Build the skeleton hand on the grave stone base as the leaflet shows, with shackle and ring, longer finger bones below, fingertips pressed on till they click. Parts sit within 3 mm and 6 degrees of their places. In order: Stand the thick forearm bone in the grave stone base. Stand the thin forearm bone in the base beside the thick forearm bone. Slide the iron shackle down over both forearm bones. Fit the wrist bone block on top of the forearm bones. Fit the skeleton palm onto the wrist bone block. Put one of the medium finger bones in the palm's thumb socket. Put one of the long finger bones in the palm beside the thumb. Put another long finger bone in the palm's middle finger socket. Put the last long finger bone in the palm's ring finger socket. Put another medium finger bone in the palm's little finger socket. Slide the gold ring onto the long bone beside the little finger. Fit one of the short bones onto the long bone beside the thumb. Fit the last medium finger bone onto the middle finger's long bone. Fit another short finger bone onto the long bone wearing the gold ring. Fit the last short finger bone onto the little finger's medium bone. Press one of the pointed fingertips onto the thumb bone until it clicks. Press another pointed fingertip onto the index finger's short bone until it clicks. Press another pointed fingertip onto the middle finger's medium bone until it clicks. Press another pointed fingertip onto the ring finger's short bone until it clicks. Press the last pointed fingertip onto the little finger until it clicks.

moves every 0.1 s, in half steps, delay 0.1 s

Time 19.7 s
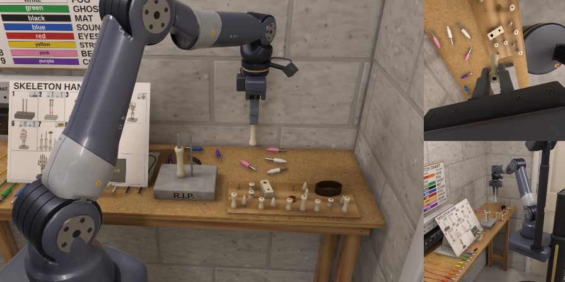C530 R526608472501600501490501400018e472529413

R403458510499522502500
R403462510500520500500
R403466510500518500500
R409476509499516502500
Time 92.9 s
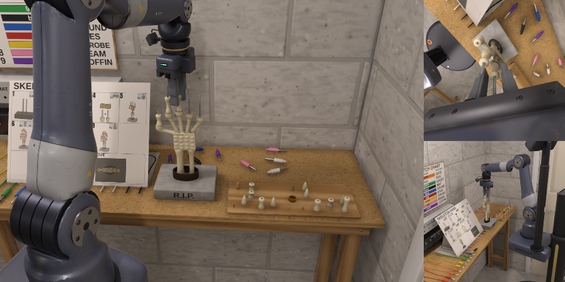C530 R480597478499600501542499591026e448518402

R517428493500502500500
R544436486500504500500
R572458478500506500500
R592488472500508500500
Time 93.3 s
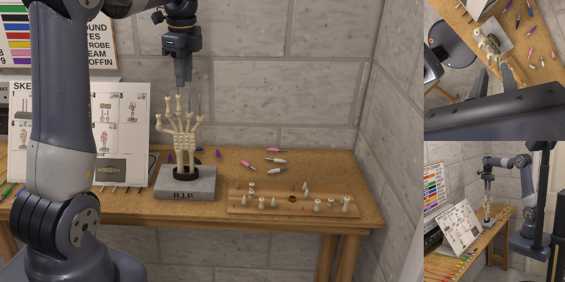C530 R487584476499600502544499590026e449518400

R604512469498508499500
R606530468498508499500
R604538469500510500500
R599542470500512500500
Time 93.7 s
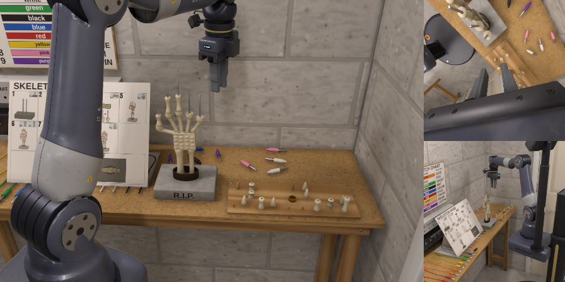C530 R509587469499600501550500587026e456520402

R597546471501512498500
R595552471499512497500
R595554471499512497500
R592556472501512498500
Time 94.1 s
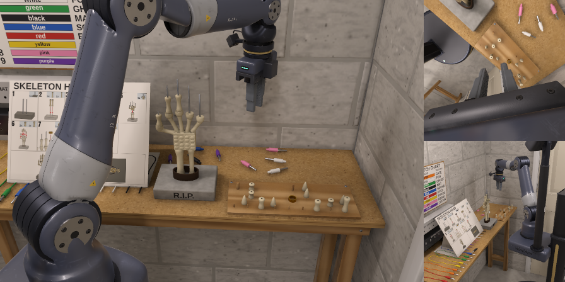C530 R530598463499600501557500582026e468524406

R592558472501512498500
R588560473500512500500
R587562475500512500500
R587564475501512498500
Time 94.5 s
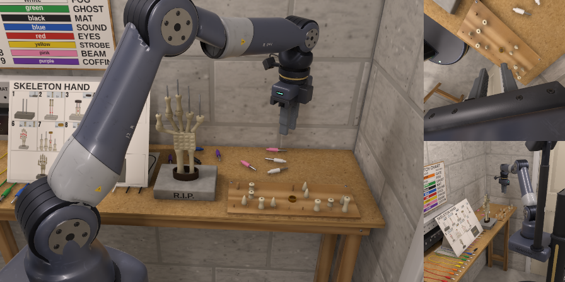C530 R550611457499600501565500576026e482533409

R585566474499512497500
R584568474499510497500
R581570475501510498500
R580574477501510498500
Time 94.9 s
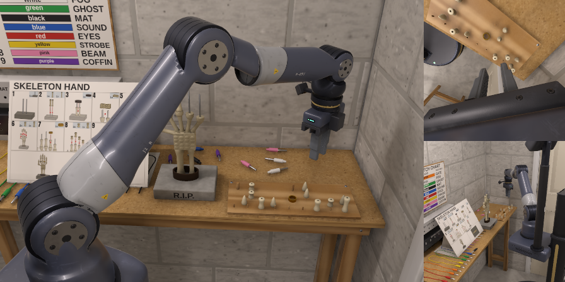C530 R569626452499600500571500571026e496545411

R576576478500508500500
R565574480500506500500
R553570483501506498500
R533556489
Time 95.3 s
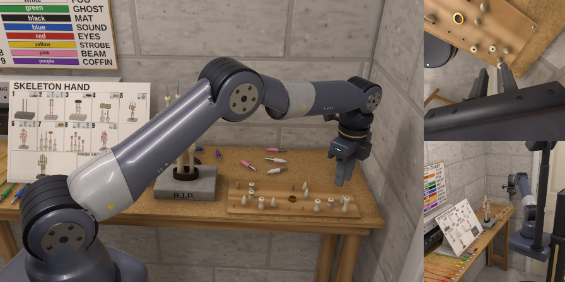C530 R584642447499600500575501566026e509563411

R514536494
R505516497
hold
hold
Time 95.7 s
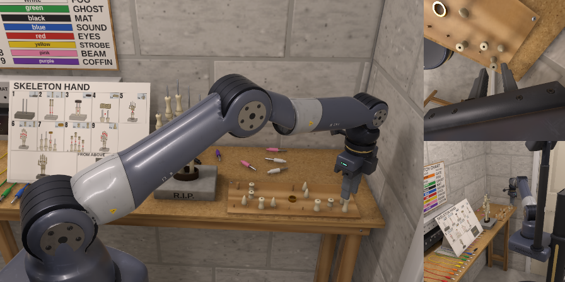C530 R588649446500600500575500566026e514571412

hold
hold
hold
R496498501
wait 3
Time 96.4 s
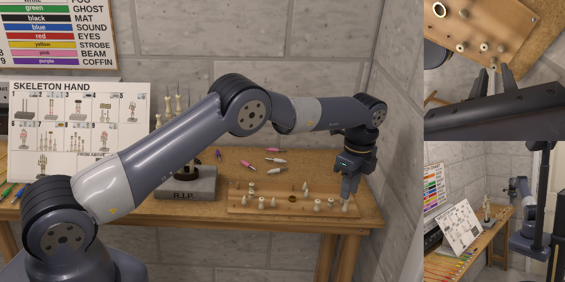C530 R588649446500600501575500566026e513571412

R496508501
R496520501
R496528499
R498530499
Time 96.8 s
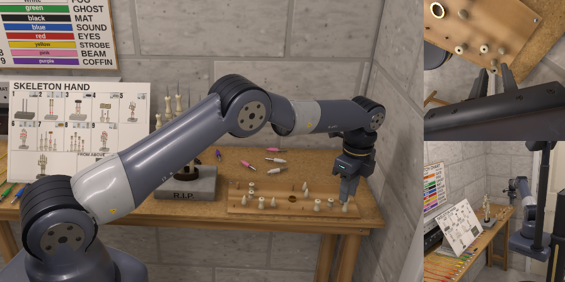C530 R587652447500600500575500566026e513571412

R498526499
R498516499
R498506499
hold
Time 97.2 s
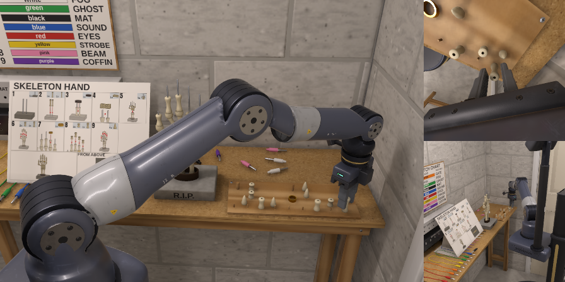C530 R587657447500600500575500566026e514574412

hold
R499498497500500500474
hold
hold
hold
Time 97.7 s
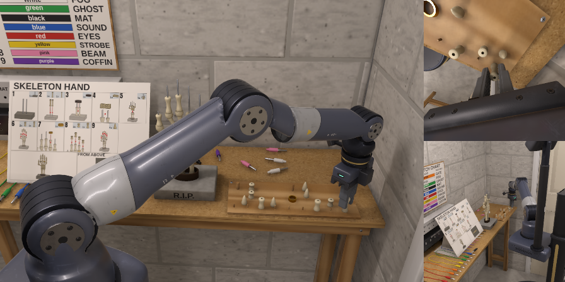C530 R587657447500600500575500566016e514574412

R498496499
R498486499
R496472501
R484454503
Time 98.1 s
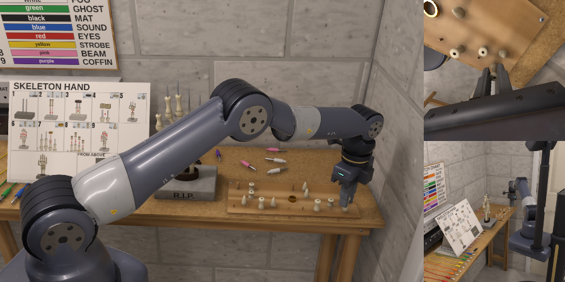C530 R587656447500600500575500566015e514573412

R470440508500498500500
R450428514500496500500
R434428517500496500500
R424426522500494500500
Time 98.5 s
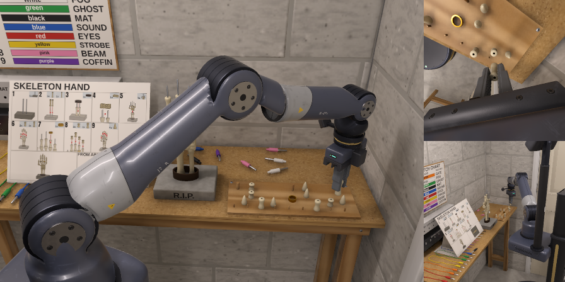C530 R580643449500600501574500567015e509562412

R420430521499492502500
R420432521499492502500
R420432521500492500500
R420432523500492500500
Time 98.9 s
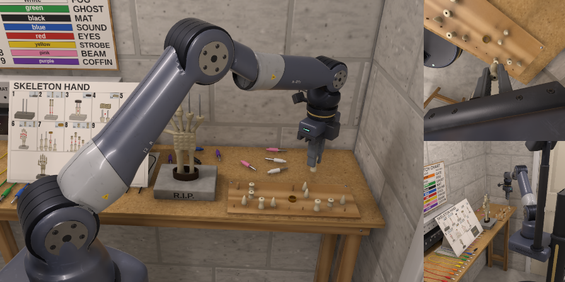C530 R565630453500600500571500570015e496546412

R420434523499492502500
R418436523499490502500
R418436523502490501500
R420438523502490501500
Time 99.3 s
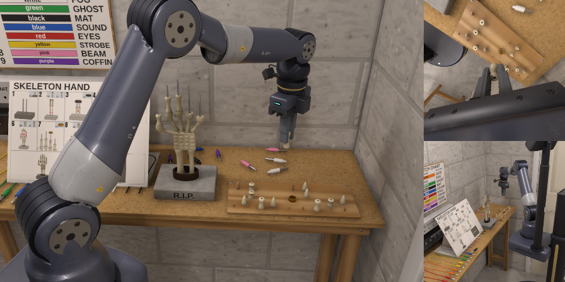C530 R545614459500600500565500576015e482534410

R418438523499490502500
R418440523499490502500
R417438525500490500500
R417440525500492500500
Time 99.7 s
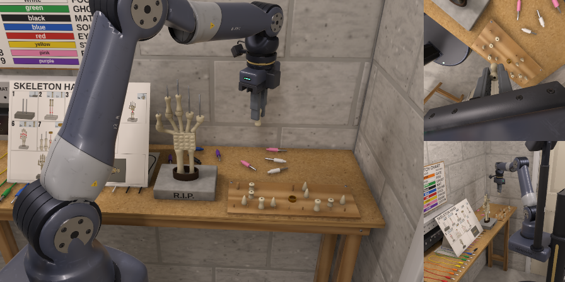C530 R527601465500600501560499580015e470526407

R417442525499492502500
R415442524499492502500
R415442524502492501500
R415444524502492501500
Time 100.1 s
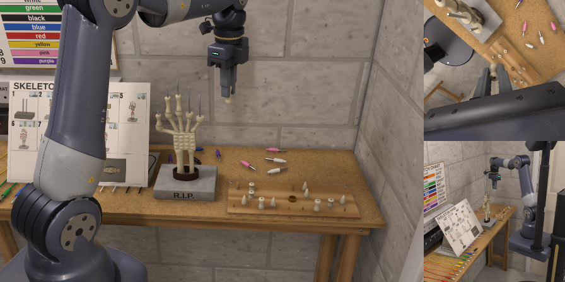C530 R509588470500600500555500584015e459521404

R417448525499494502500
R422454522499494502500
R429464520
R448480513500498500500
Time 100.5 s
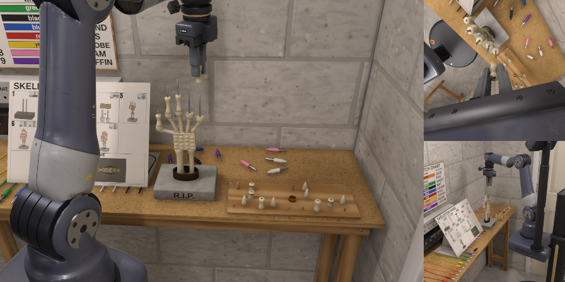C530 R492578475500600501550500586015e452519402

R468494509
R484500503
hold
hold
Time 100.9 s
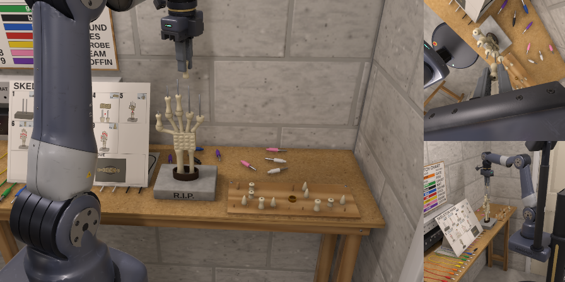C530 R485576477500600500550500587015e449518401

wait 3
R503500497
hold
R503500499
hold
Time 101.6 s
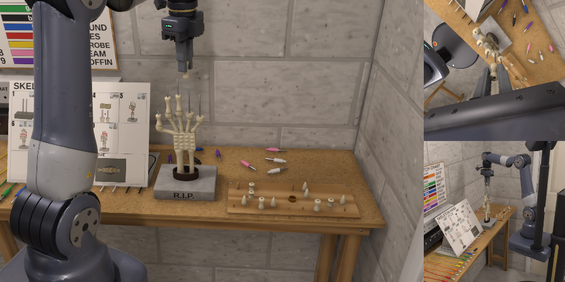C530 R486577477500600500550500587015e449518401

hold
R503508497
R508516494502500501500
R506518495
R503514497
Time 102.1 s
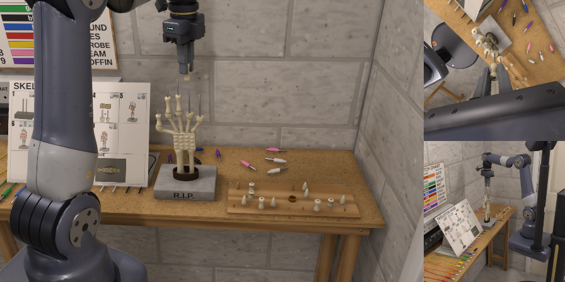C530 R487579477500600501550499587015e449518401

R501512498
R501510498
R501508498
R501508498
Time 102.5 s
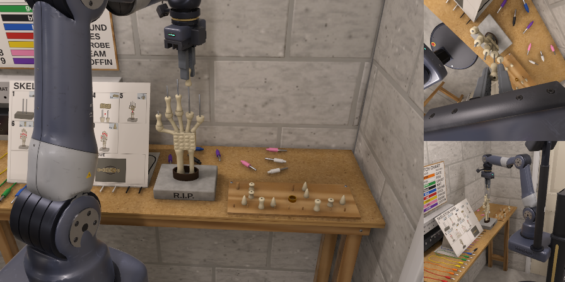C530 R487581477499600501550499587015e449518401

hold
hold
hold
R501510498
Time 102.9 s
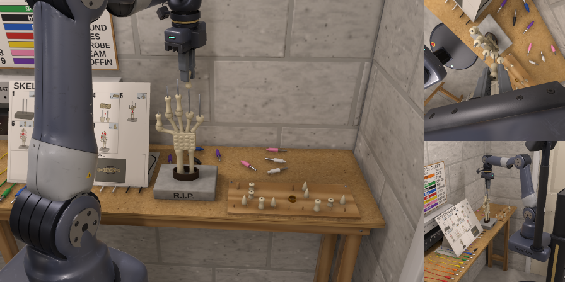C530 R487583477499600501550499587015e449518401

R501522498
R500538500
R500548500
R499554497
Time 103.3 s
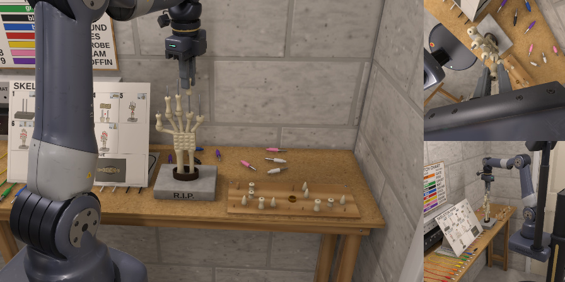C530 R487589477499600501550499587015e450518402

R501550498
R500540500
R500526500
R501518498
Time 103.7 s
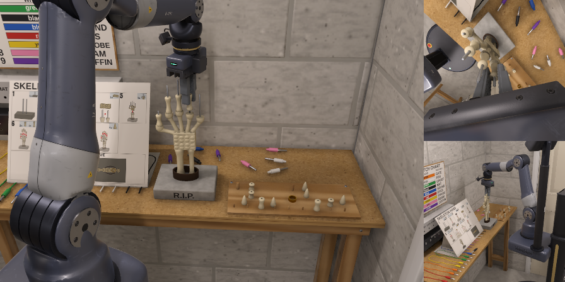C530 R487599477499600501550499587015e451519403

R501510498
R501506498
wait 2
R501504498499500502511
hold
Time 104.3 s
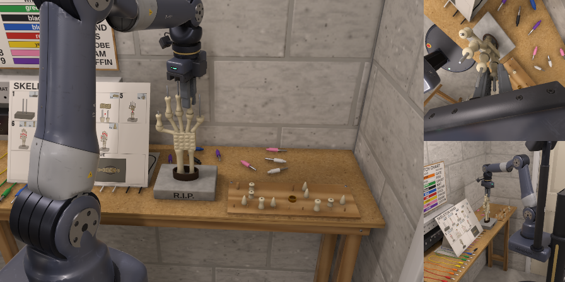C530 R487600477500600501550499587015e451519404

hold
hold
R499490497
R499478497
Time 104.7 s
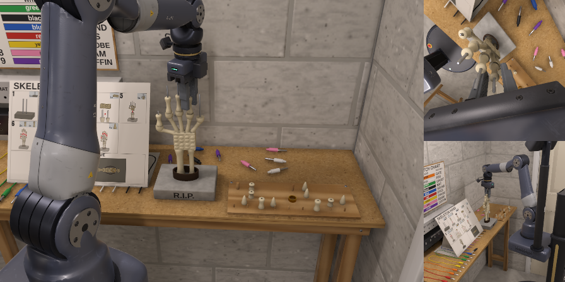C530 R487601477499600501550500587026e451519404

R503460497
R508440496501498498500
R523440486
R546458472500498500500
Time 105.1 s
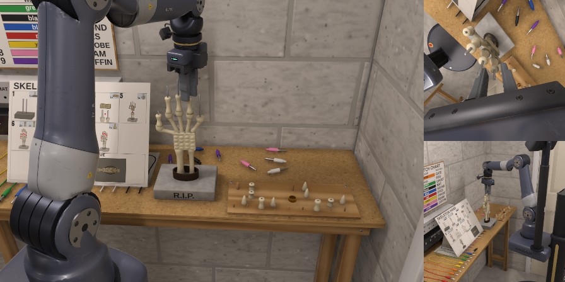C530 R488593477499600501550499587026e450519402

R567490460499496502500
R579518453500494500500
R582542452500494500500
R580556452498494499500
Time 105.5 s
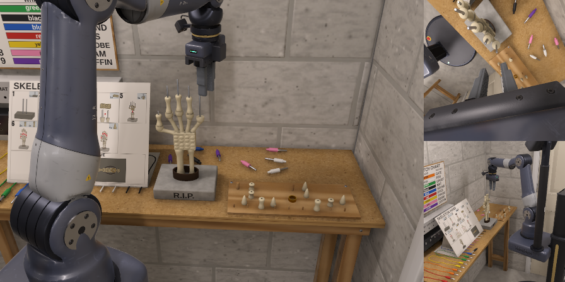C530 R500590469499600501547499588026e454519400

R574568456498492499500
R569574461501492498500
R562580463501492498500
R555586465501492498500
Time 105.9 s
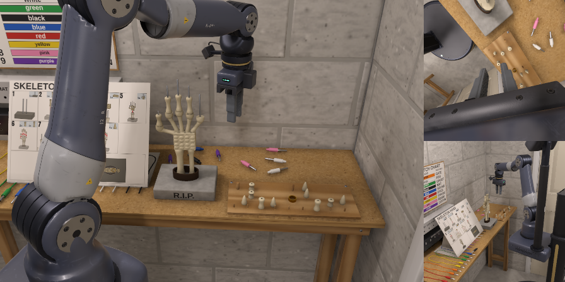C530 R517604460499600501542500591026e462521401

R549590471498494499500
R542594473498494499500
R536598478501494498500
R529602482501494498500
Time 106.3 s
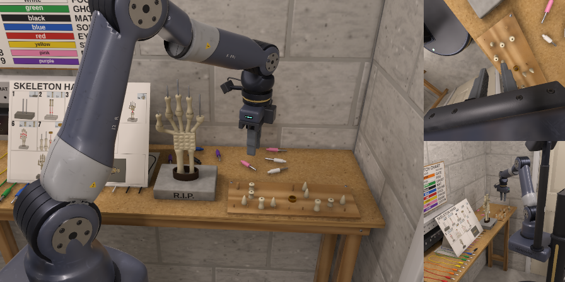C530 R528623454499600500537500593026e472526405

R523598486501494498500
R513590492
R506572494500496500500
R503550497
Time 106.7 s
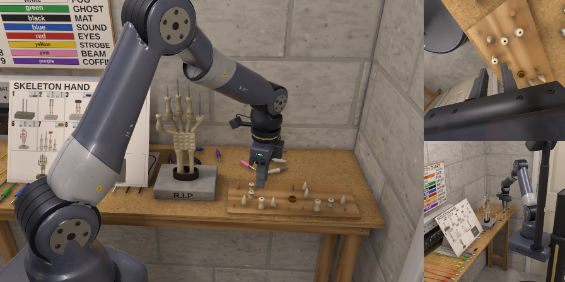C530 R533645451499600500534500594026e482533410

R501528498
R498510499
hold
hold
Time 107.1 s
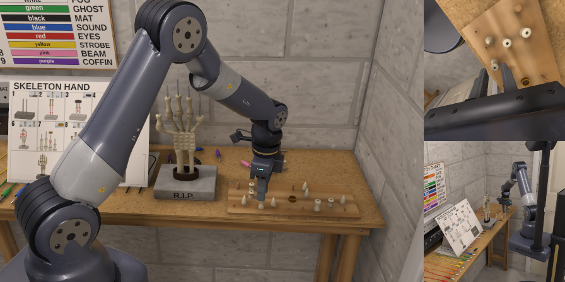C530 R534652450499600500533500595026e485537413

hold
hold
hold
R498498499
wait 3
R499510497
R498520499
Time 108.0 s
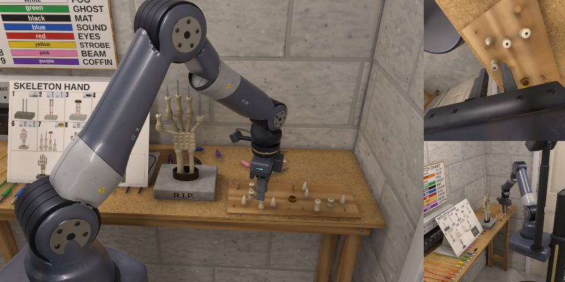C530 R534652450499600500533500595026e485537413

R498528499
R500528500
R501524498
R501516498
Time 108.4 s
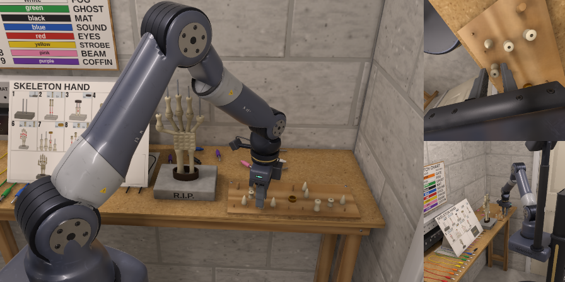C530 R533658451499600500533500595026e487539415

R498508499
R498502499
hold
hold
R499498497501500498474
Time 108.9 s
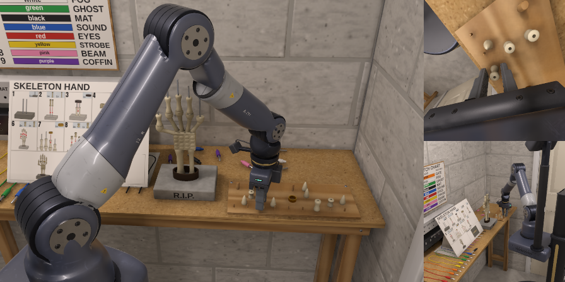C530 R533660451499600500533500595026e488540415

hold
hold
hold
R500500500
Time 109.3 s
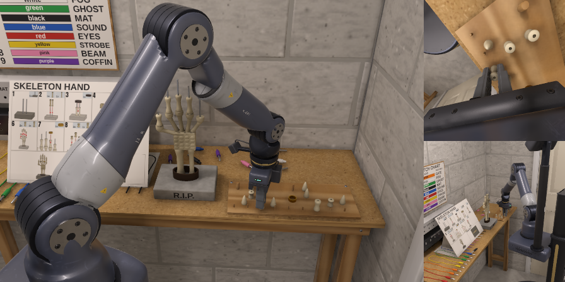C530 R533660450500600500533500595014e487540415

hold
R498492499
R499478497
R498456499
R496432501
R490412505
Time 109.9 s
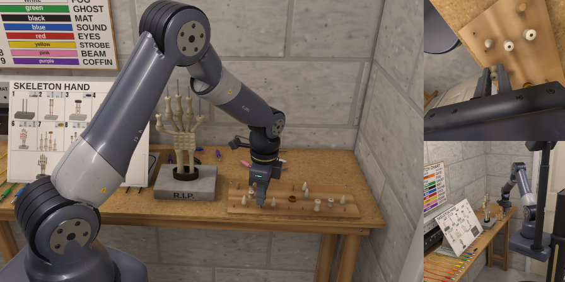C530 R533657450500600500533500595014e486538414

R482400511
R474398517
R466398521501500503500
R459402523
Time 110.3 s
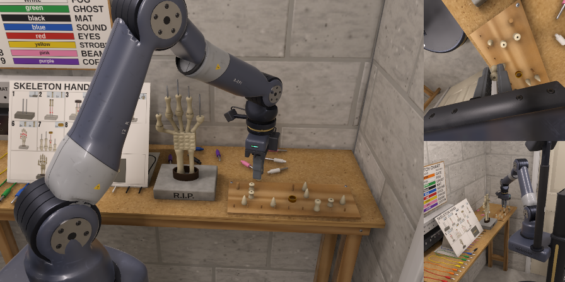C530 R530635453500600501533499595014e476529408

R456406528
R451408531
R448412532
R445414535500502500500
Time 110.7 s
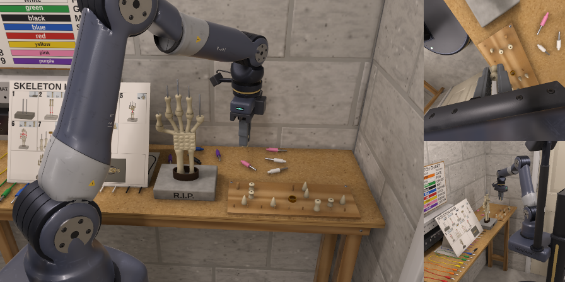C530 R520615459500600501533499595014e465523404

R443418537
R438418539
R436424539
R435432541
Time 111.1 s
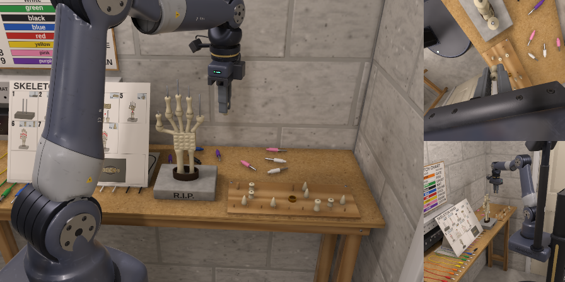C530 R508596467500600501533499594014e457520402

R438444539
R448464532
R466488521
R482500511
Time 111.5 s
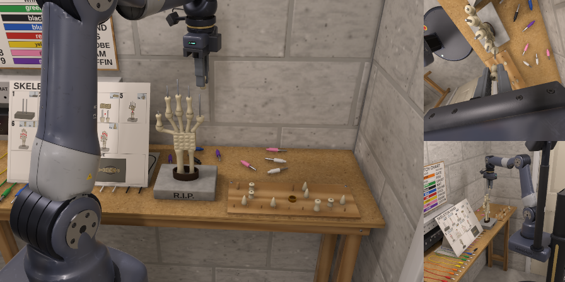C530 R495584475500600501533499594014e452519402

hold
hold
hold
R501500498
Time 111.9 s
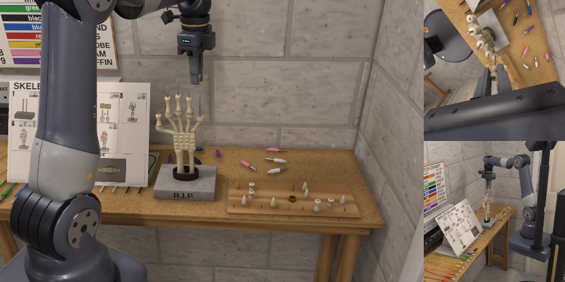C530 R492585477499600501533499594014e452519403

hold
R501502498
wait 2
R501498498
hold
R503500499
R505508497498500499500
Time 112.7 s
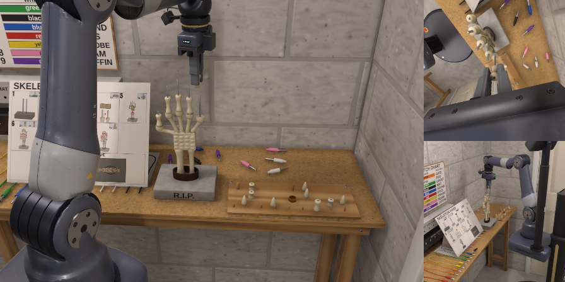C530 R492585477499600501533499594014e452519403

R506516495496500499500
R504516495
R503512499
R501510498
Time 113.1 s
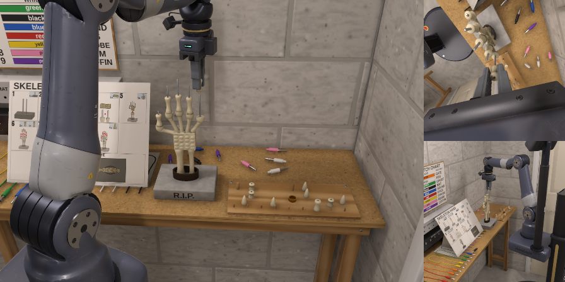C530 R493588476500600499533501594014e452519404

R501510498
R501510498
R501508498
R501504498
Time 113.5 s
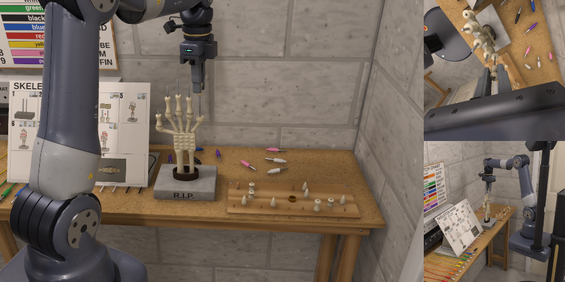C530 R494590476500600499533501594014e453520404

hold
hold
R500512500
R500528500
R499546497
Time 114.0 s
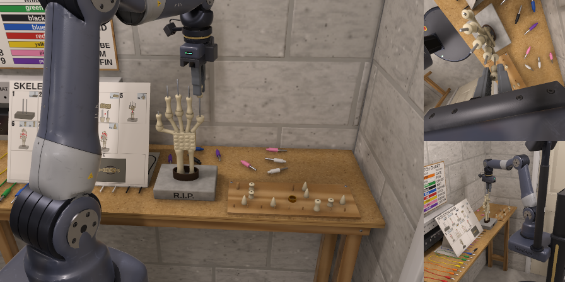C530 R494591476500600499533501594014e453520404

R499554497
R500550500
R500536500
R501524498
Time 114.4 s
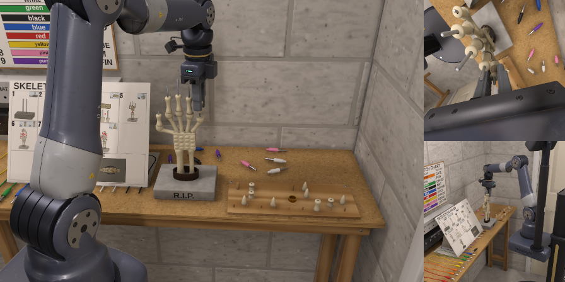C530 R494603477500600499533501594014e454521406

R501516498
hold
R499504497
hold
hold
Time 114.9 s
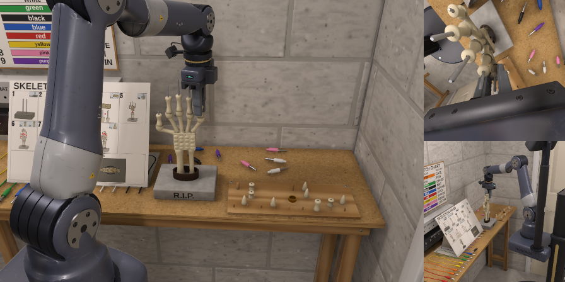C530 R494605476500600499533501594014e454521407

R500504500499500502517
hold
R501502498500500500500
R499498497
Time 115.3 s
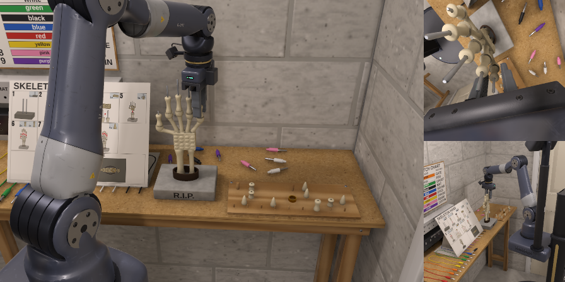C530 R494606477499600499533501594030e455521408

R499496497
R501486498
R501472498
R505452497
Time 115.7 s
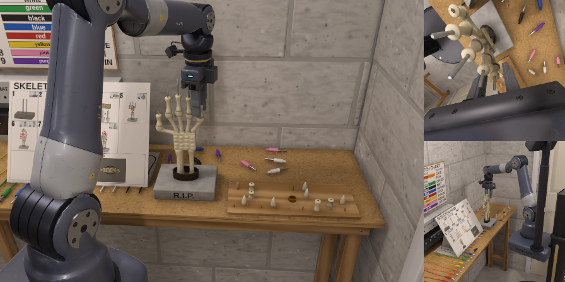C530 R494604476500600499533501594031e454521407

R514440494
R540448487501500503500
R565466478503500505500
R585492474502500507500
